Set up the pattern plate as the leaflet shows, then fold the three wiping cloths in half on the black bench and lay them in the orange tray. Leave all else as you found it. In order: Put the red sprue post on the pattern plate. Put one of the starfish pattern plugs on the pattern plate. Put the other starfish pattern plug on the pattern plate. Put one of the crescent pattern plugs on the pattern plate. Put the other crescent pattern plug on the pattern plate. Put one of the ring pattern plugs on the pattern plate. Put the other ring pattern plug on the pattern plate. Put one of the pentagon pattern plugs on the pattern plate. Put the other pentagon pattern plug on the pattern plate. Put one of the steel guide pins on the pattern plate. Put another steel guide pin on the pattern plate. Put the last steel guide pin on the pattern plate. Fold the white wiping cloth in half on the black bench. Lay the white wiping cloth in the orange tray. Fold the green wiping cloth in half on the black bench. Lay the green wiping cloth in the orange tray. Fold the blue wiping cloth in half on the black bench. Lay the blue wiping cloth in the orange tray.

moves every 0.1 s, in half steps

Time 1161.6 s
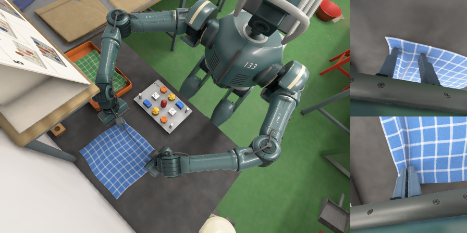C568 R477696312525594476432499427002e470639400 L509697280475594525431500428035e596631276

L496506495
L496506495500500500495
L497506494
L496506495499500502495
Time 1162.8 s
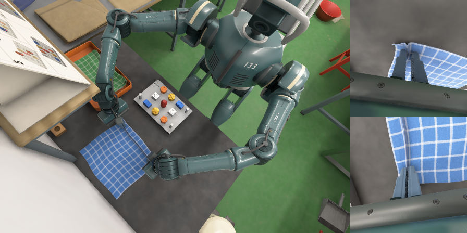C568 R477696312525594476432499427002e470639400 L507697278475594524431500427007e594632278

hold
L499506497499500502497
hold
L497506496
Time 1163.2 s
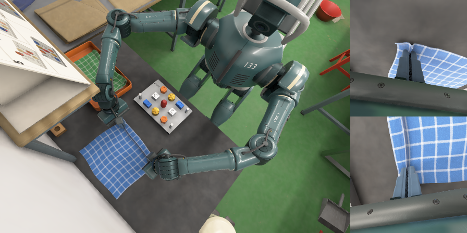C568 R477696312525594476432499427002e470639400 L507697278474594524431500427002e594632277

hold
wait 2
R500500500502502501500 L499498497497500501500
R502492501498504504500 L503490499496502503500
R504476502495504506500 L505476503493504505500
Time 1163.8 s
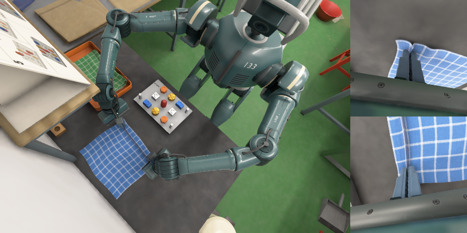C568 R477695312523594475431498428002e470638401 L507696278474594523431499428002e595631277

R504460505492506507500 L508462506491506509500
R505454503491506509500 L511454505491506509500
R509450500491506509500 L514450503491506509500
R517446498493504510500 L520444501493504510500
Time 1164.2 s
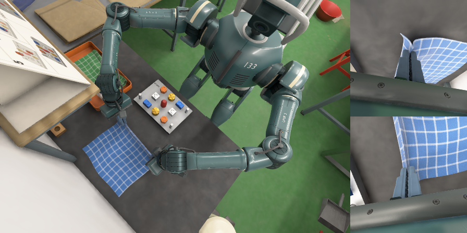C568 R478686313516593468428489432002e469635406 L509687279469593518428489431002e601624274

R523442494494502508500 L526442498494502508500
R530440491495500506500 L532438494495500506500
R535438489495498504500 L536436491495500504500
R538436488496498503500 L539434491496500503500e545458496
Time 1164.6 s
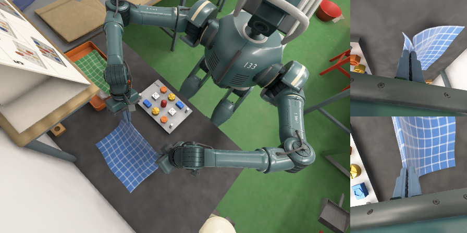C568 R485672311511593464429482432002e469630405 L516673278464592514428482433002e611616271

R538434488496498503500 L540436492496498503500
R538434488495498504500 L540436492496498503500
R538436488495498504500 L539436491498500504500
R539438486496498503500e508466480 L539436489498500504500
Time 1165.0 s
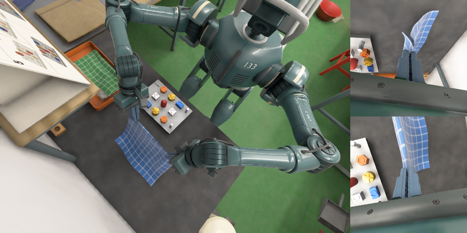C568 R493658309509592461430478432002e470624401 L525658275461591511430478432002e622608271

R541440485496498503500e511462474 L542438488496498503500
R547446479 L548446482
R551456470 L554456474500498500500
R558468462502498496500 L559470465504498497500
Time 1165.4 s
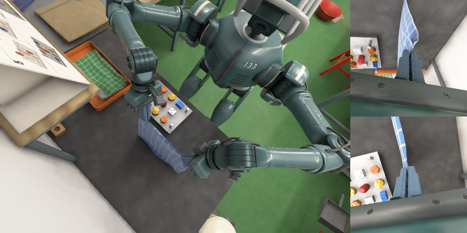C568 R503646304508591460431476432002e473616394 L535646271460591509431476432002e633604271

R561480460505498496500 L562480462505500496500
R560490457505500496500 L562490458505500496500
R561494455505500494500 L563494456505498494500e540506500
R561496455505498494500 L562496458506498492500e537504503
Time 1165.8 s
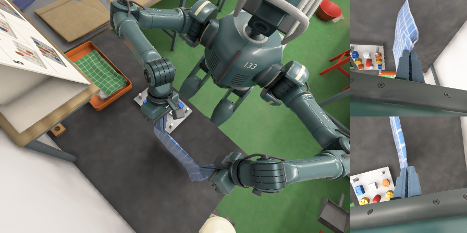C568 R517643294512593464431482430002e479613380 L549643262463592512431481430002e643606270

R562496458505498494500 L563496461505500494500e536508500
R565496466505500494500 L566496469505500494500e538508501
R566496478505500494500 L569498479507498495500
R566498494503498495500 L568498495505498494500
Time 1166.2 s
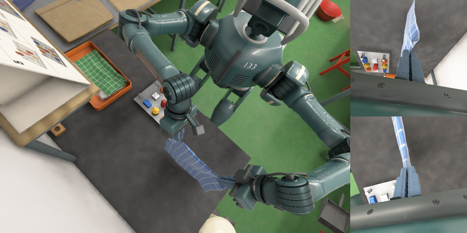C568 R531642287516594469430488429002e487610368 L564642255467593516431488429002e652608270

R564498506503498495500 L565498509505500494500
R560498520505500494500 L559500521505500494500
R555500528505500496500e508488497 L554502530505500496500
R551502536505498496500e503488504 L551502537505498496500
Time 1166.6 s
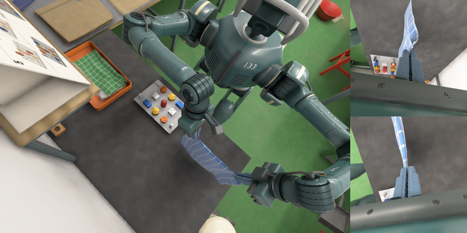C568 R545642290520594471430493429002e490609365 L577642259470593520430493428002e662611273

R548500538505498496500 L550500539505498496500
R546500537505498496500 L548502538505500496500
R549502536 L548502538504500497500
R547502535504500497500 L546502537504500497500
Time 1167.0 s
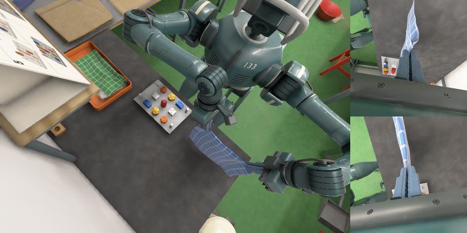C568 R555642299523594474431497428002e491607365 L588642267473594522431497428002e672614276

R543500534505500496500 L543500534505500496500
R532500525 L532500525
R519500515 L519502516e517500511
R510500507 L510502507501500498500e508496506
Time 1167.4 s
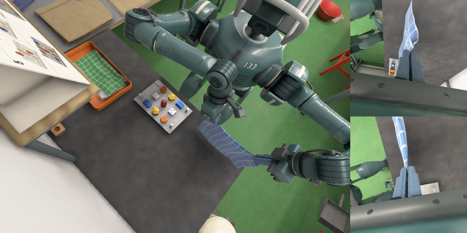C568 R563642304524594476431499428002e492605365 L596643273474594524431499428002e678617279

hold
hold
hold
hold
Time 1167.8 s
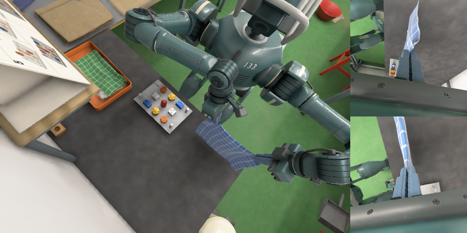C568 R563642305524594476431499428002e492605365 L596643273475594524431500428002e679616279

hold
hold
hold
hold
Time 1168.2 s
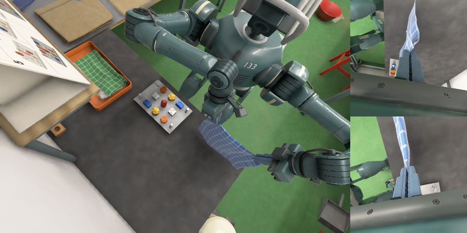C568 R563642305524594476431499428002e492605365 L596643273475594524431500428002e679616279

hold
hold
hold
hold
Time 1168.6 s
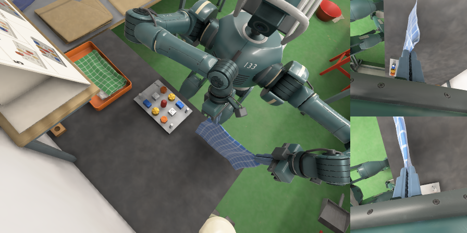C568 R563642305524594476431499428002e492605365 L596643273475594524431500428002e679616279

hold
hold
R496504495 L496502495
R490510488 L489508490
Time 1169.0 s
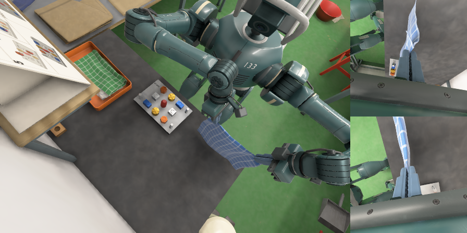C568 R563643305524594476431499427002e492606365 L596643273475594524431500428002e678616279

R482518482 L482518482
R475524474 L477524475
R471528469 L474528468
R471530469 L470530467
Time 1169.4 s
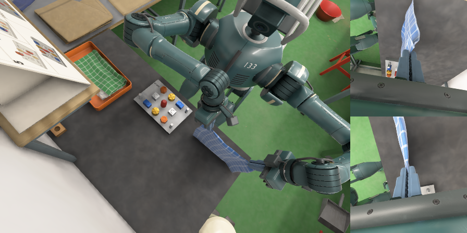C568 R558648299525594476431500427002e491610364 L591648268475594524431500428002e674616276

R469532468500500500500 L470532467
R469534468 L471532469
R471538469 L471536469
R472540467 L472540467
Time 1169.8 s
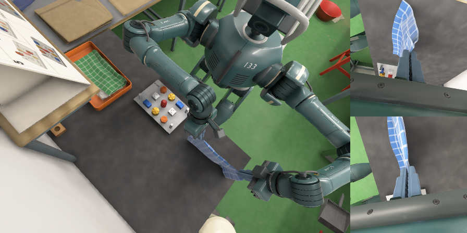C568 R551655292525594476431500427002e490615362 L584655261475594524431500428002e668616273

R472540467 L472540467
R471542469 L473540470e468498488
R472542472 L473540470
R472542472 L471540469
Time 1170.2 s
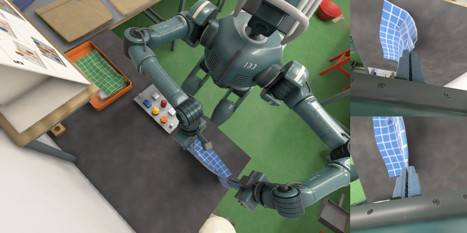C568 R545664285525594476431500427002e490621361 L578664254475594524431500428002e661617270

R471542469 L472542467
R471540469 L474542468
R472540472 L474540471
R475536474 L475536474
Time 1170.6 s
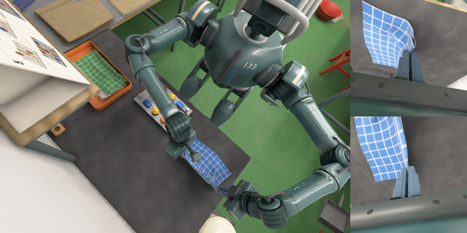C568 R538674279525594477431500427002e491627358 L572674247475594524431500428002e653620267

R481526479 L481526481
R489516487 L489516487
R496506495
hold
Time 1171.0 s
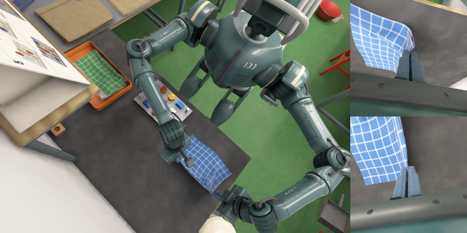C568 R536678275525594476431500427002e492629357 L569678244475594524431500428002e649622266

hold
R500500500
hold
R504500505 L503502504
R508502511 L507502508
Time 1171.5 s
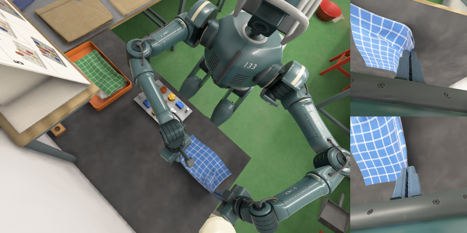C568 R536678276525594476431500427002e491629357 L569678244475594524431500428002e650622266

R515504519500502500500 L514504516
R521506524 L519508523500502500500
R526508529502502501500 L524510528500504500500
R528508533502502501500e494490508 L526510529
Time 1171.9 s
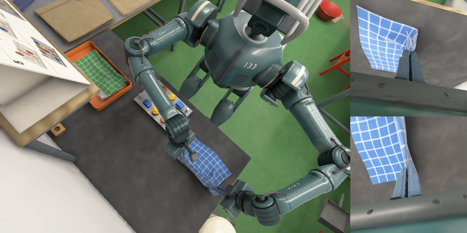C568 R540679281524594476430500428002e490629359 L573679249475594524430500429002e655622267

R528508533500502500500 L526510529501502498500
R527510530501502498500 L525510526
R524514528501502498500 L523512525500502500500
R525516526 L523514525e527500509
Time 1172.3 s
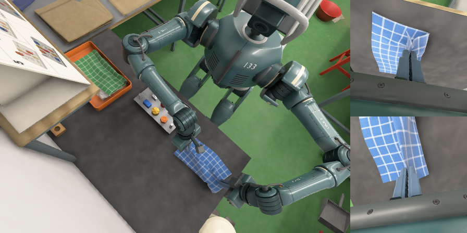C568 R546681288524594476429500429002e488628361 L579682255475594524429500429002e662624269

R524516524 L522516523
R522516523 L522518523
R519520519 L519522519
R517522515 L517520515
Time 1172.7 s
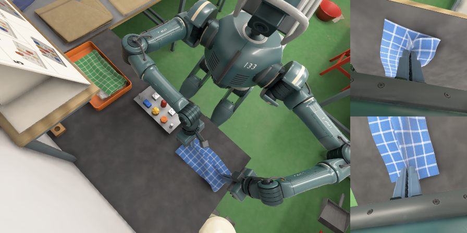C568 R551685293524594476429500430002e487629362 L583686260475594524429500430002e668625271

R511520510 L511520510
R504518505 L504520505
R500516500 L500516500
R500510500 L500510500
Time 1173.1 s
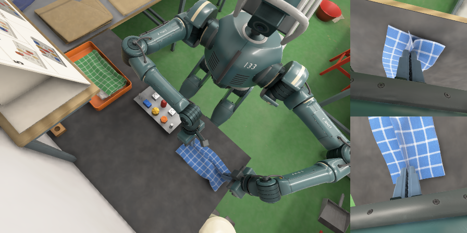C568 R553689294525594476429500429002e487631362 L585690261475594525429500430002e669626272

R500504500 L500504500
hold
hold
hold
R498502499 L498502499
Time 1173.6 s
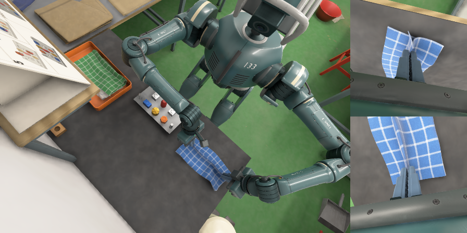C568 R553690294524594476429500429002e487631362 L585690261475594525429500430002e669627272

R498504499 L498504499
R497510496 L497508496
R496512495 L496512495
R496514495 L496514495
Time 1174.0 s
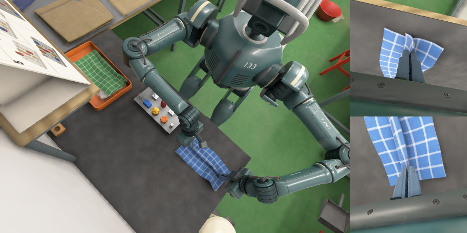C568 R552692293524594476429500430002e488632361 L584692260475594525429500430002e668627271

R496514495 L497514496
R498514499 L500514500
R500514500 L500514500
R502512501 L502512501
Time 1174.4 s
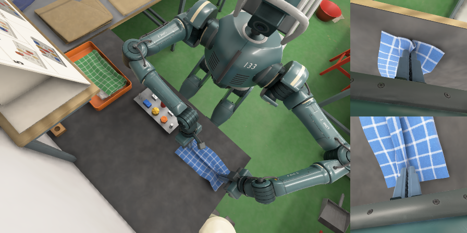C568 R552695293525594476429500429002e488634361 L584695260475594524429500430002e667628271

R502510501 L502514501
R500508500 L502516501
R500506500 L501516503
hold
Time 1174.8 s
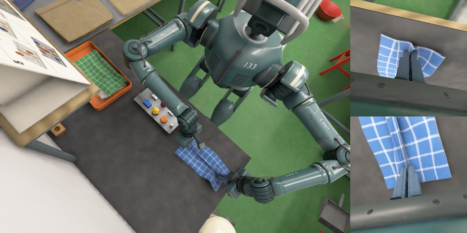C568 R552696293525594476429500430002e488635361 L584696260475594524429500430002e668628271

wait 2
L500504500
R499506502502500501510 L502504501501500498506
R501506503502500501506 L503504504
R504506505500500500509 L503504504500500500506
